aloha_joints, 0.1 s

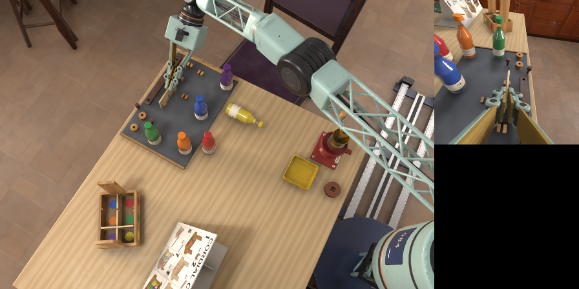R joints 19 87 22 39 89 63, 1078 -127 71, -1 67 -74, 100 2 0, 4. Torso joints 176. Base. Camera 585 357 1276, 17 -28 -94, -86 -51 0
[0.325, 1.522, 0.379, 0.688, 1.546, 1.101, 0.02, 0.176, 0.000, 0.000, 0.000]

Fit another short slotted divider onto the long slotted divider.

[0.325, 1.514, 0.389, 0.689, 1.542, 1.096, 0.00, 0.176, 0.000, 0.000, 0.000]
